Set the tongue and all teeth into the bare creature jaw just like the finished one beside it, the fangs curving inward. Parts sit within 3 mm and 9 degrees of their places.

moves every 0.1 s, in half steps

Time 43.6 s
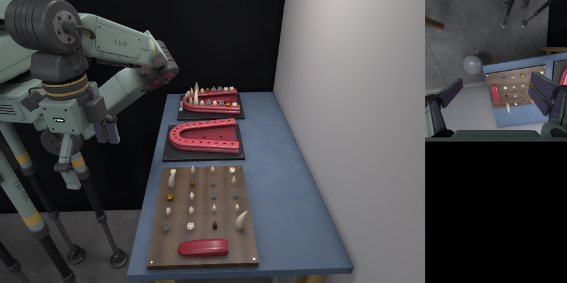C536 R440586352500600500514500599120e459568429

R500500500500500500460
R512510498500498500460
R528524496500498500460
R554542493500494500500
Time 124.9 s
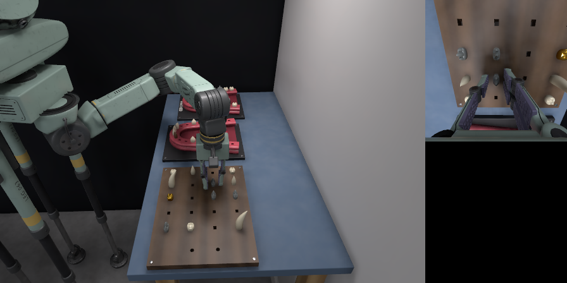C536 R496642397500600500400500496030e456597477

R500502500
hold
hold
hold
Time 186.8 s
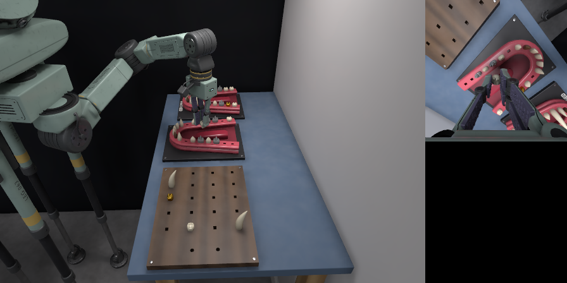C536 R489621448500600499432500574016e423588502

R560502600502564500500e491500504
R559502598502562500500e500506502
R553502589502558498500e502496498
R546504574502550498500e503492495
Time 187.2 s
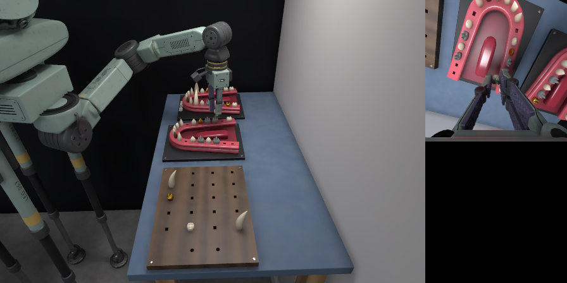C536 R501621467499600499469501595016e422588502

R531508553502534498500
R521518534502522500500
R512522516502510500500
R505516505
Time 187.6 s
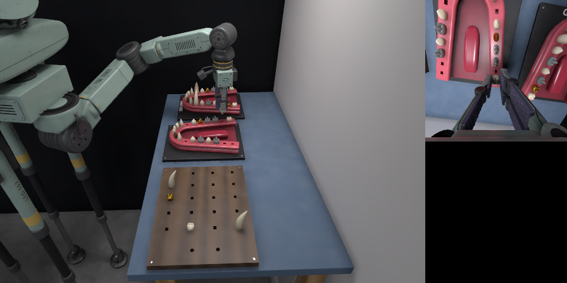C536 R505624473500600500482500598016e424590502

hold
R500502500
hold
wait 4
R500514500498502500500
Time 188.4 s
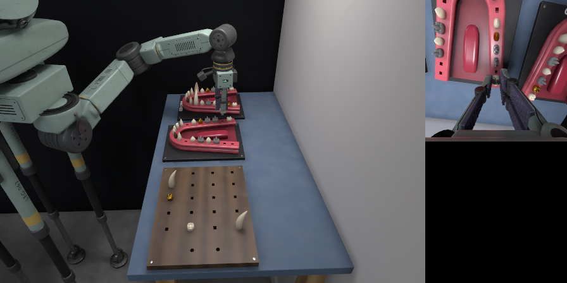C536 R505625473500600500482500598016e423590502

R500528500
R500534500
R500528500
R500522500
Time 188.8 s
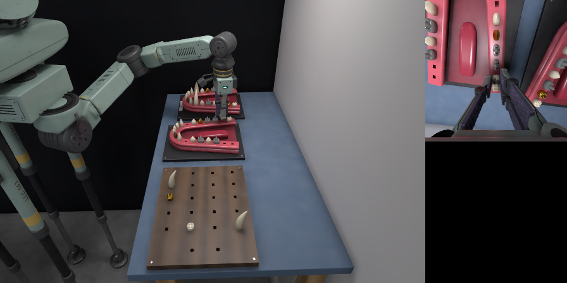C536 R505631473499600499483501598016e423593503

R500518500
hold
hold
hold
R500506500
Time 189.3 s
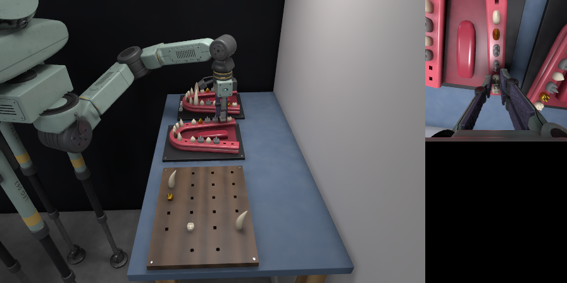C536 R505633473500600499483501598016e423594504

R500512500
R500514500
R500508500500500498514
R500504500
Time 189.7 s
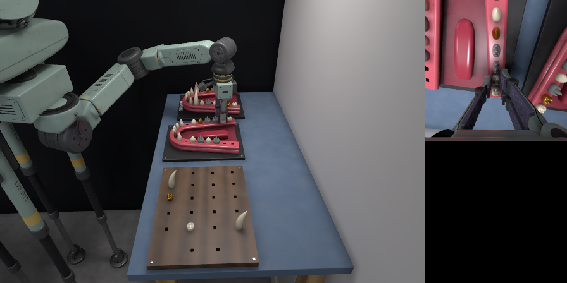C536 R505635473500600499483501598016e423595504

hold
hold
hold
hold
R500498500
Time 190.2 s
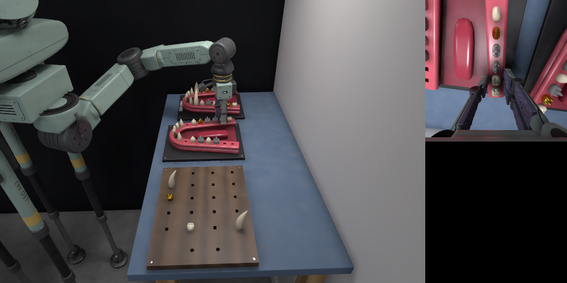C536 R505635473500600499483501598030e422596505

R500490500
R500480500
R500464500
R499454496
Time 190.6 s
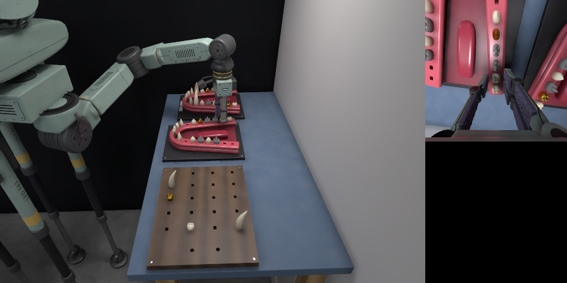C536 R504631473500600499483501598030e423594504

R494458481500492500500
R484472461500482502500
R471484428500468502500
R460494404500456500500
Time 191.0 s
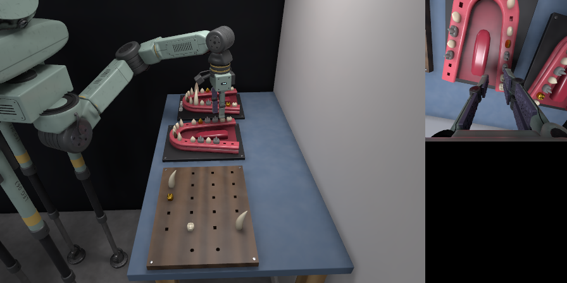C536 R501625465500600499471501596030e423589502

R452500389500448500500e495464487
R450500386498446500500e498458482
R449500382498444500500
R448502380498444500500e526480476
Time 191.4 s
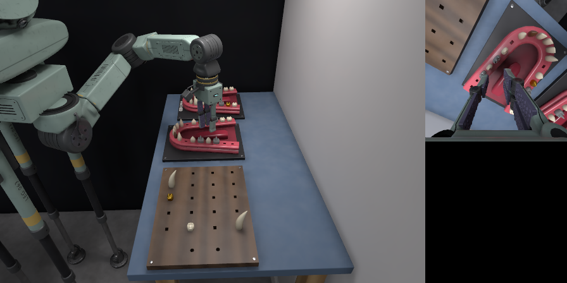C536 R491624442501600500438501578030e423581498

R448502380498444502500e541494473
R451500382498444502500e555504468
R450500380498444500500e563506460
R450500378498444500500e568506453
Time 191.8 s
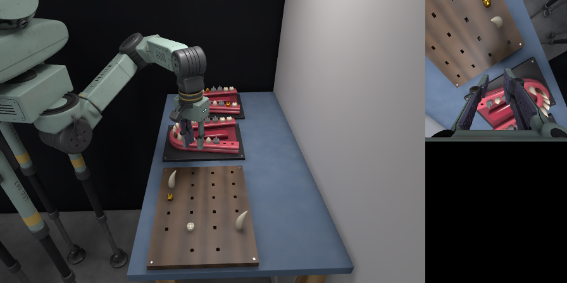C536 R481624417501600500412500548030e433580492

R451500382498446500500e568502445
R451500382498446502500e572502434
R456500395500450502500e568506435
R461502410500458500500e554500438
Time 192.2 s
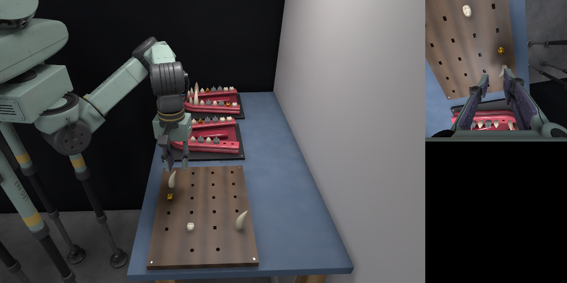C536 R471624394500600501401500513030e447580479

R472512436498470500500e532496457
R484522461498480500500e525512474
R492532481e527536490
R497538495e522540499
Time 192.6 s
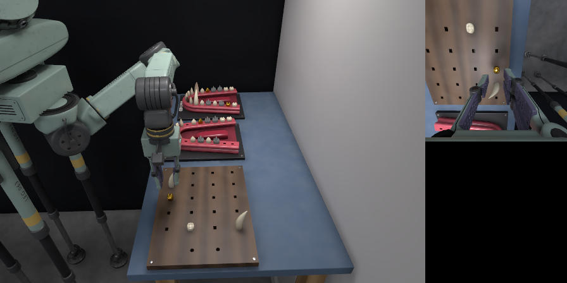C536 R466628384500600500400500497030e453583472

R500532500
R500520500
R500510500
hold
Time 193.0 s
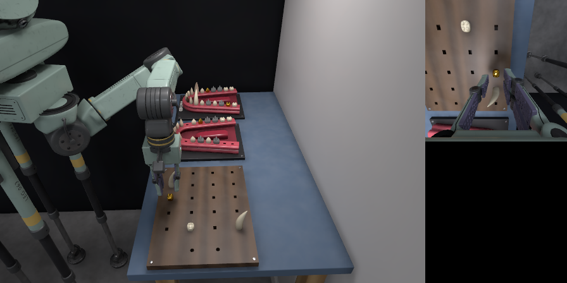C536 R466633384500600500400500497030e455586472

hold
hold
hold
R500516500
R500532500
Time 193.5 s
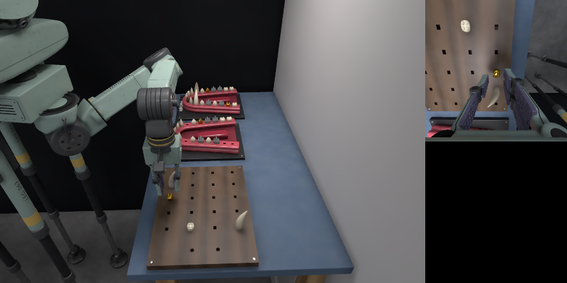C536 R466634384500600500400500497030e455586473

R500538500
R500534500
R500524500
R500514500500498500470
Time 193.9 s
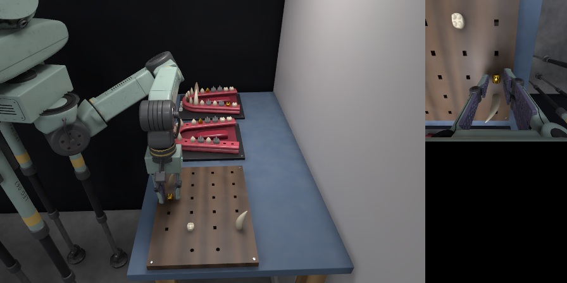C536 R467641384500600500400500497030e456589473

R500506500
hold
hold
hold
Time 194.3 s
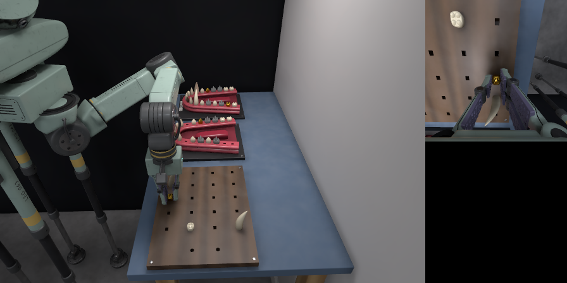C536 R467642384500600500400500496016e456589473

hold
R500498500
R500488500
R500474500
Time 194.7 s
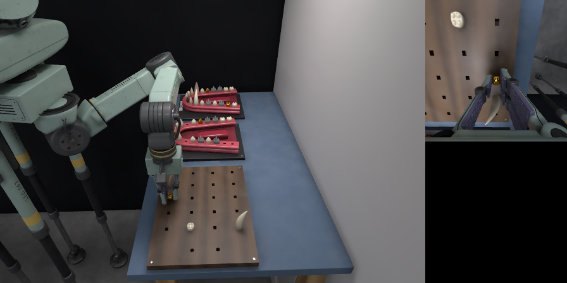C536 R467641384500600500400500496016e456589473

R500454500
R500438500
R500430500
R502432502
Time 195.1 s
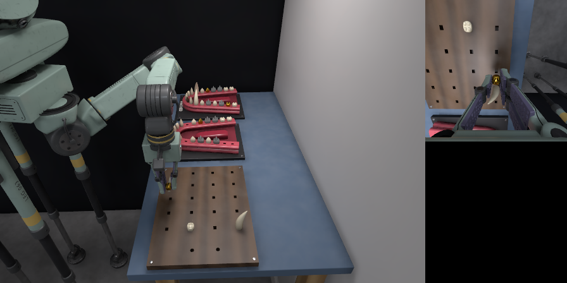C536 R467630384500600500400500496016e454584472

R509444514500490500500
R520460528500478500500
R535480550500462500500
R549494567500450500500
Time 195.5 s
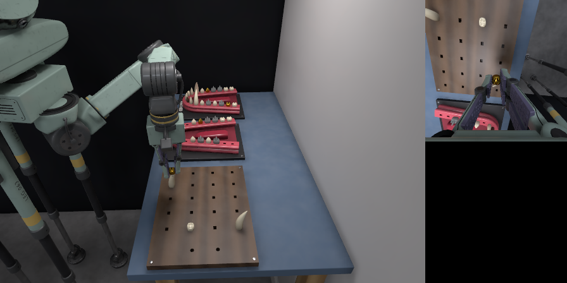C536 R471621389500600500402500482016e450580475

R555502578500442500500
R558502582500438500500
R560500583502436500500
R560500583502436500500
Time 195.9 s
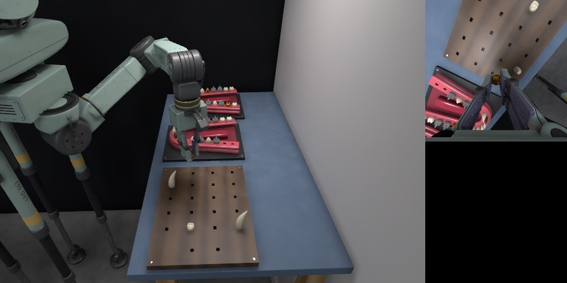C536 R482621406500600500419499442016e441580484

R558500584502436500500
R559500586500436498500
R558500582500438498500
R560500581502436500500
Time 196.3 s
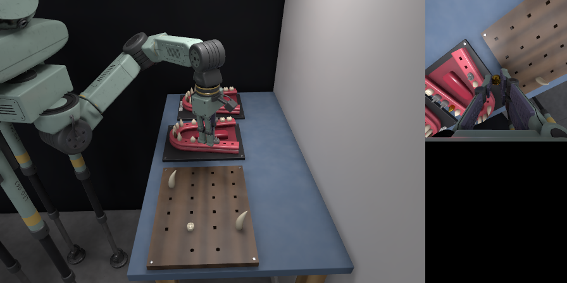C536 R495621424500600499453499412016e435579489

R552500571502444500500
R543502560502454500500e498510509
R532510546502466498500e507530513
R520518527500480500500e508530511
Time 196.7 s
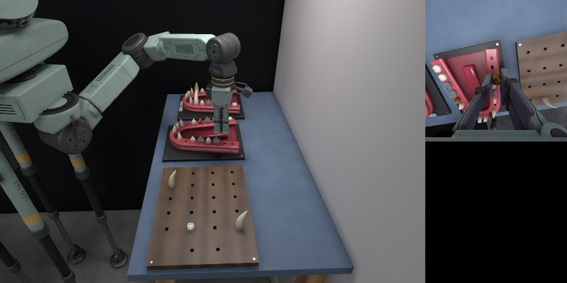C536 R504622437500600500486500401016e435581491

R509518512500490500500e503516505
R503514504e501506504
Re500504502
hold
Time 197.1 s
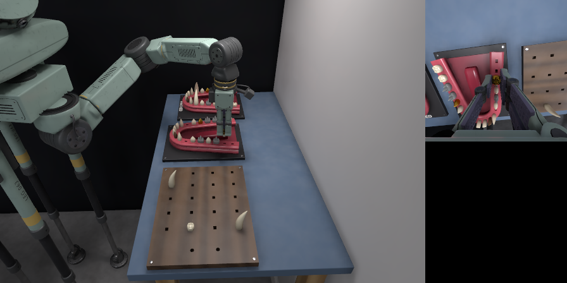C536 R505625438500600500490500400016e435583492

hold
hold
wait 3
R502514500
R502528498500500498500
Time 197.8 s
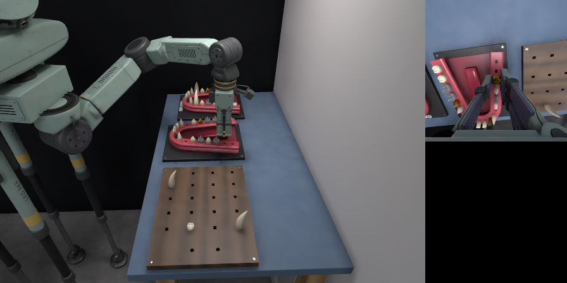C536 R505625438500600500490500400016e435583492

R502534498
R502528500
R500522500
R500518500
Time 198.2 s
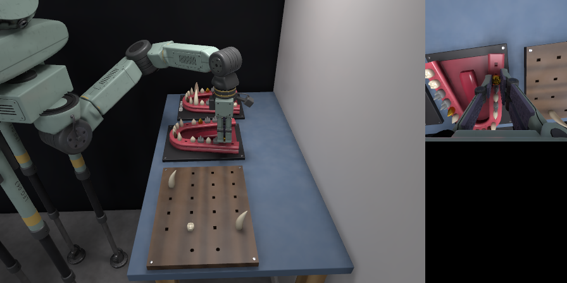C536 R506632438501600500490500400016e435586493

R500510500
hold
hold
R500506500
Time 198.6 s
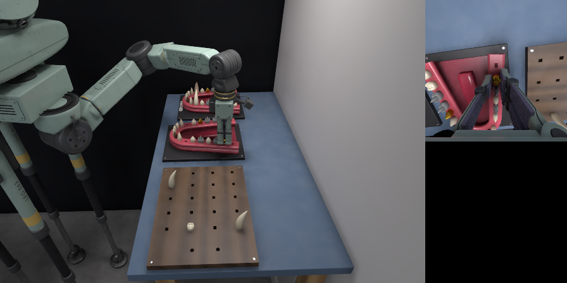C536 R506633438501600500490500400016e435587493

R500512500
R500512500
R500508500500500500514
hold
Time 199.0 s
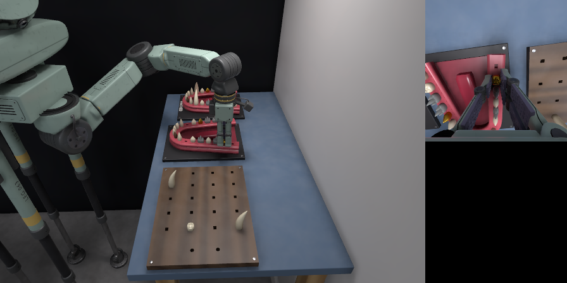C536 R506635438501600500490500400019e435587494

hold
hold
R500498500
R500490500
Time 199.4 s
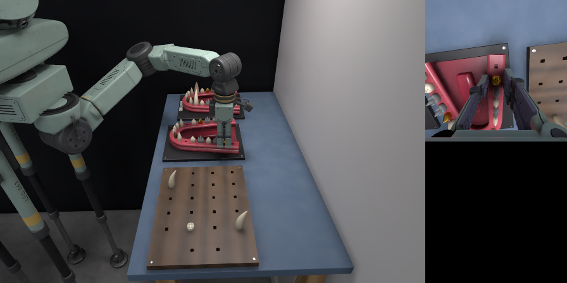C536 R506635438501600500490500400030e435588494

R500480500
R500468500
R500460500
R500462498
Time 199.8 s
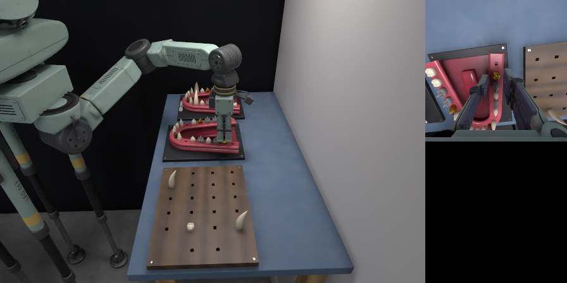C536 R506628438501600500490500400030e435585493

R499472496500502500500
R494486481500510500500
R488496460500522500500
R479500429500538500500
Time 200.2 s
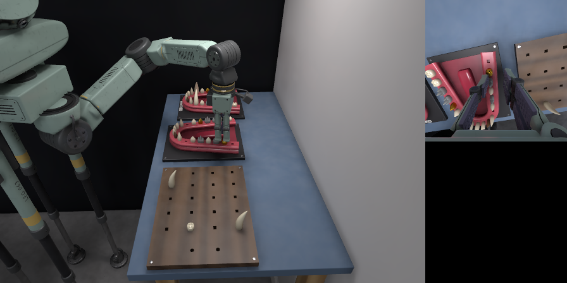C536 R504626432501600500480500402030e436583491

R474500403500550500500
R468500384500560500500
R464502379500564502500
R465502381500562502500
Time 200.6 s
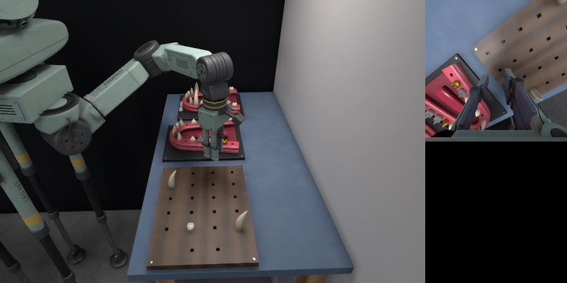C536 R497626409500600500441500419030e445583483

R465500381500562500500
R465500381500564500500
R464500379500564500500
R466510378498564500500
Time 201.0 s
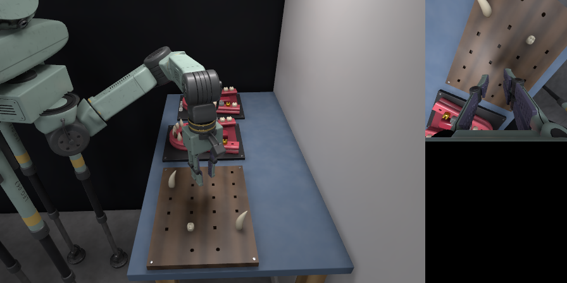C536 R490626384500600501411500454030e456584468

R467520382498562500500
R470530394498556500500
R473532412500546500500
R481526437498532500500
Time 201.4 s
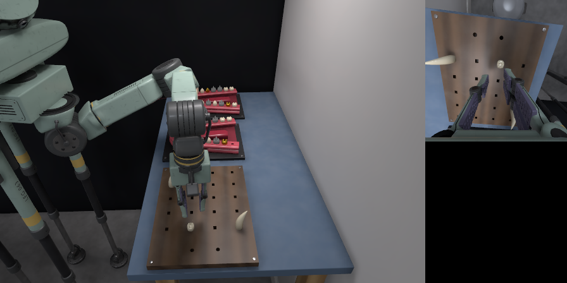C536 R484632363500600501401500490030e465587451

R488518460498520500500
R496510482498510498500
R499502494
R500498500500500500500
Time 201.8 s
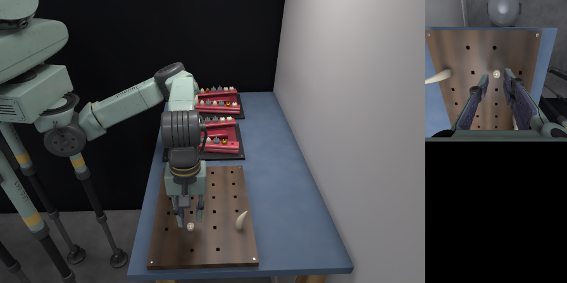C536 R482633359500600500400500497030e467588447

hold
hold
R498518502
R498534502
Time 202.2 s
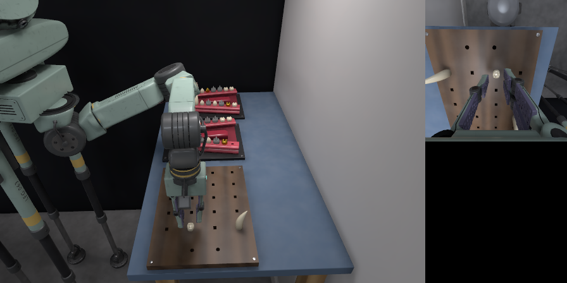C536 R482635360500600500400500496030e467589447

R498540500
R498534500
R500524500
R500514500500500500470
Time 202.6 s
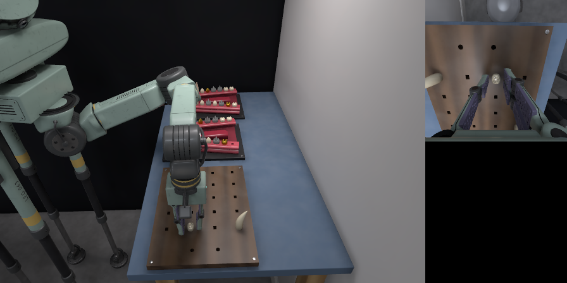C536 R482642360500600500400500496030e468592448

R500506500
hold
hold
hold
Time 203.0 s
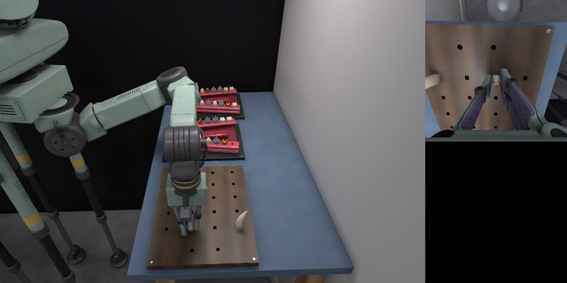C536 R482642360500600500400500496016e468592448

hold
R500498500
R500488500
R500474500
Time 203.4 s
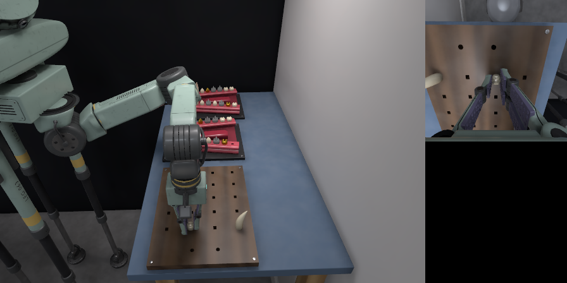C536 R482641360500600500400500496016e468592448

R500456500
R500442502500498500500
R508434519500490500500
R516434539500478500500
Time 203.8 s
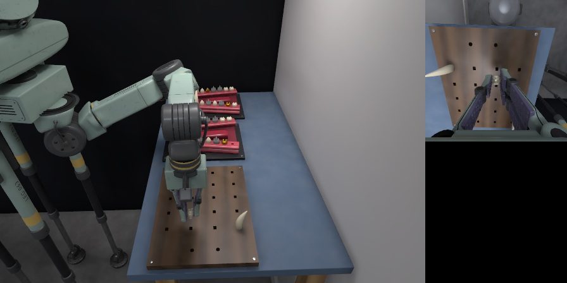C536 R483629362500600500400500492016e466587448

R529448572500462500500
R538464596500450500500
R544482613500442500500e464496581
R545494617500438500500
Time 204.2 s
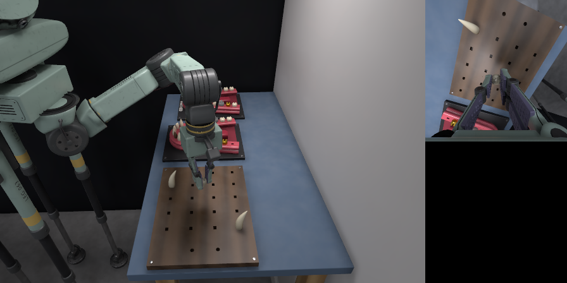C536 R491622382500600499410500457016e459583462

R547500619502436500500
R548500621502436500500
R547500619502438500500
R547500619500436500500
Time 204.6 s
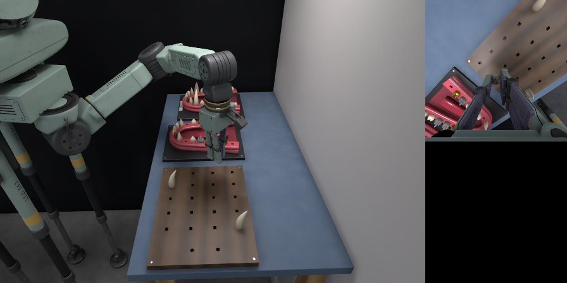C536 R501622407500600500438500421016e450583476

R548500621500436500500
R547502617500438500500
R542508604502446500500
R534512585502454500500
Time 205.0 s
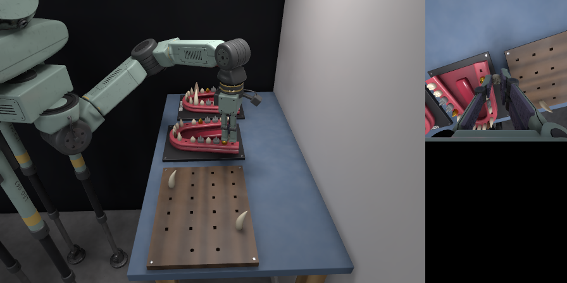C536 R510623430500600499476499403016e443583485

R523514563502466500500
R516510539502478500500
R508506519
hold
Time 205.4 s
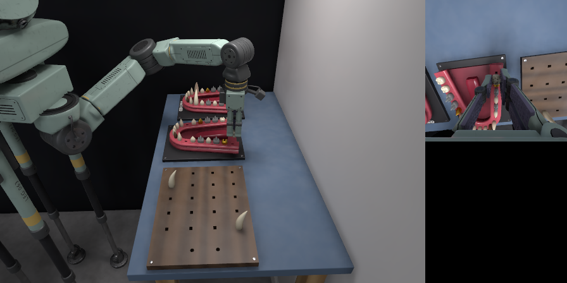C536 R513625437500600500490500401016e441583487

R500500500500500500500
hold
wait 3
R496514499
R492526500500502498500
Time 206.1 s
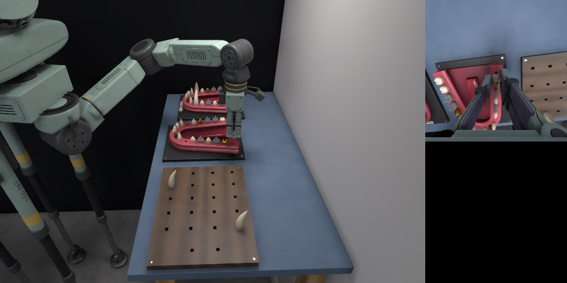C536 R513627437500600500490500400016e440583488

R494532499
R498528500
R500524500
R500518500
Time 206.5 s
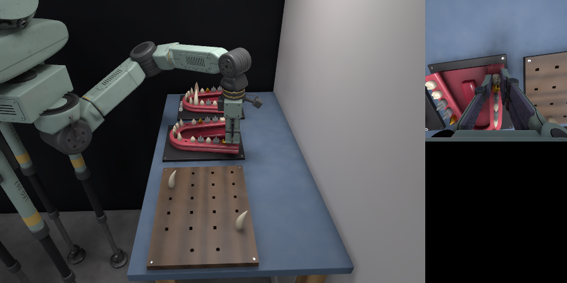C536 R512632437501600500489500401016e440586490

R500510500
hold
hold
hold
R500506500
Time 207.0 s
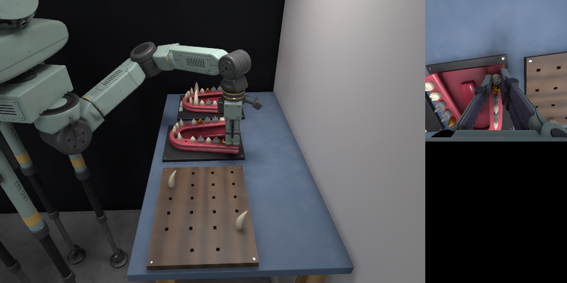C536 R512633437501600500489500401016e440587490

R500512500
R500514500
R500508500500500500514
hold
